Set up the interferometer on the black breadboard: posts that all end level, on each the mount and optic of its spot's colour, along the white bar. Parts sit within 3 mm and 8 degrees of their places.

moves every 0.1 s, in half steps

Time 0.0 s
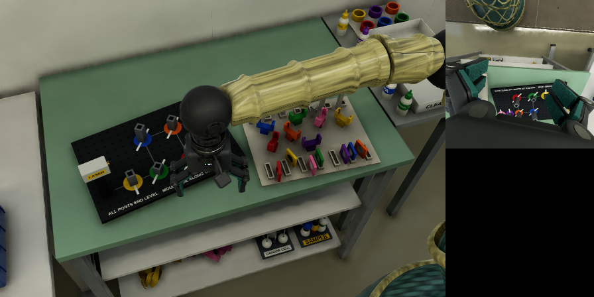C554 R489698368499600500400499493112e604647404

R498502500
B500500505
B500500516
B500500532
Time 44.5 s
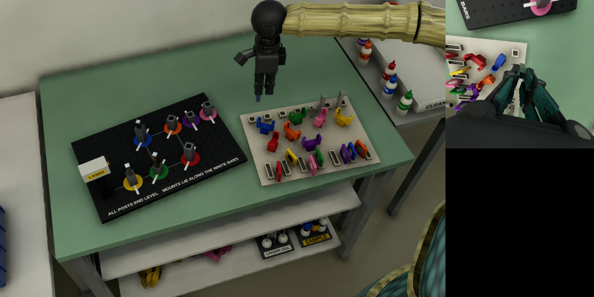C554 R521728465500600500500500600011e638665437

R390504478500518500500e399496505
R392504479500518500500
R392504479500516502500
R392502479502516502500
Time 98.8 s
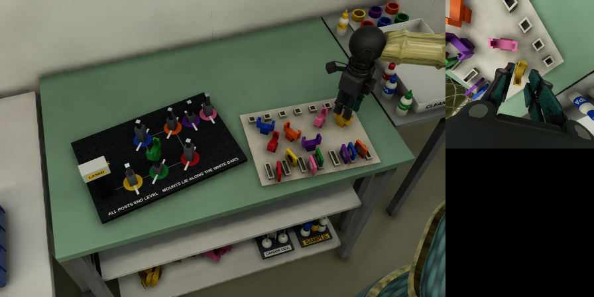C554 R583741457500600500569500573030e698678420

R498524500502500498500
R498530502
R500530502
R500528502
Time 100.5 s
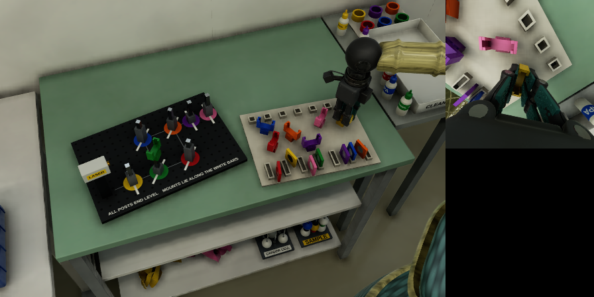C554 R583748457500600501569499573016e697680420

R486458499e490486503
R471442493500502498500e479476508
R447434484500504498500
R426434476500504500500
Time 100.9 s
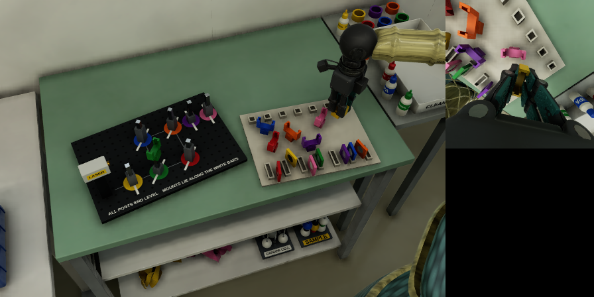C554 R575735454501600501570498571016e692675422

R412438473498506500500
R410442472498506500500
R410442472500506500500
R410442472500506502500e422454516
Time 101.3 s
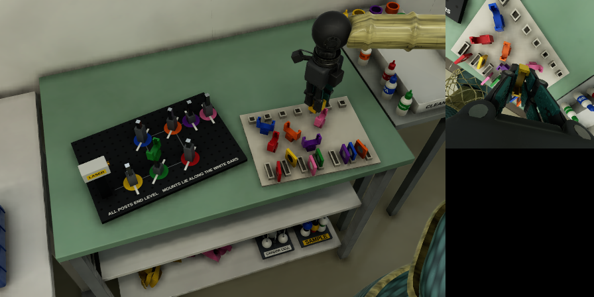C554 R558723448501600501573498569016e676663426

R406450472500506502500e418458516
R401462469500506502500e410458513
R397478467500506500500e406462512
R393492467500508500500
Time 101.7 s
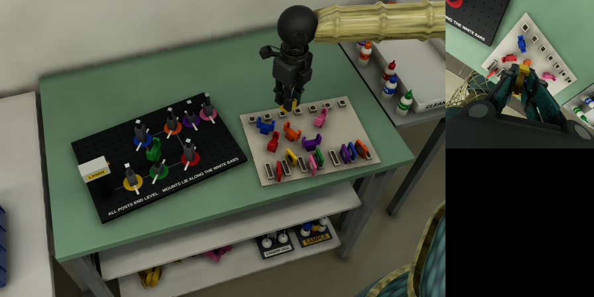C554 R534714440501600500576499565016e656654429

R393502467500508502500
R393504469500508502500
R395502467500506502500
R391502466500506502500e397488501
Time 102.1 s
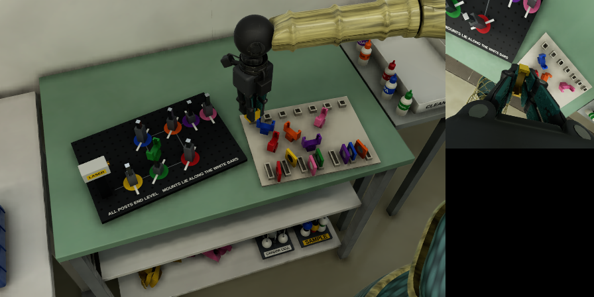C554 R511714432501600500580499560016e633648430

R393504467500508502500
R393504467500508502500
R393502467500506502500
R395502467500506502500
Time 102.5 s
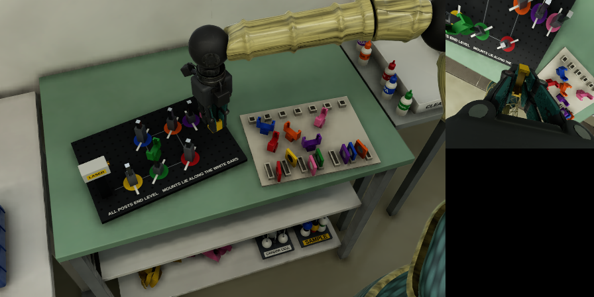C554 R487714424501600499583500556016e610646428

R395504469500508502500
R395502467502508502500
R397500467502508502500
R395500467502506502500
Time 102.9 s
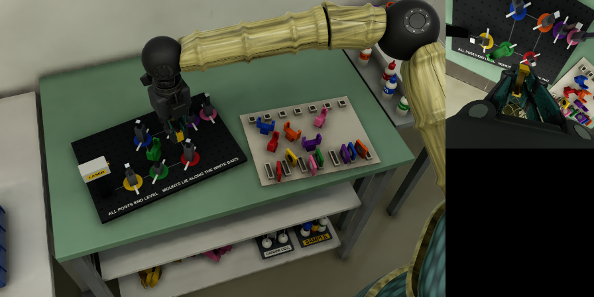C554 R467714417500600499586500551016e587645422

R395502469500506502500
R395502469500508502500
R403502470502508502500
R414504473502506502500
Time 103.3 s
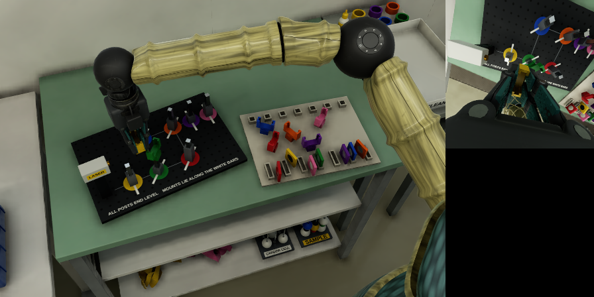C554 R442714408500600499589500546016e565648413

R438512481
R463524492500502502500
R486540501
R500548502
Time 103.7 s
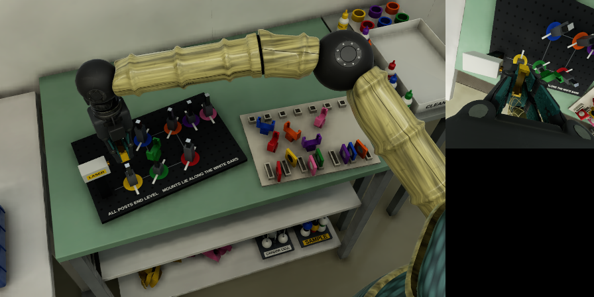C554 R434720406500600499589501545016e555653409

R504542502
R504528502
R502514500
hold
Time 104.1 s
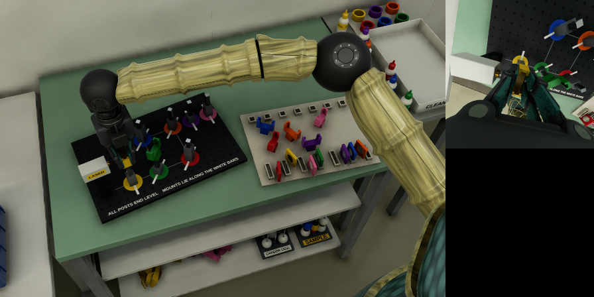C554 R434725406499600499589501545016e555655411

hold
R502500502
hold
hold
R504500500
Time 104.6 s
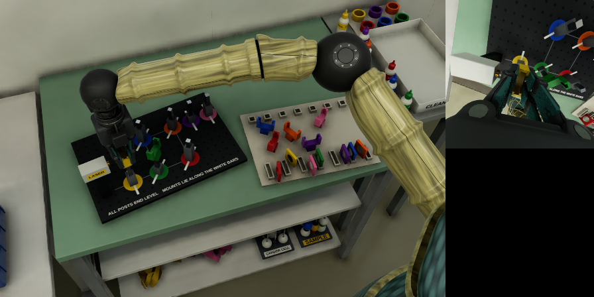C554 R434725406500600499589501545016e555655411

hold
hold
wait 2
R504504500
R504508500
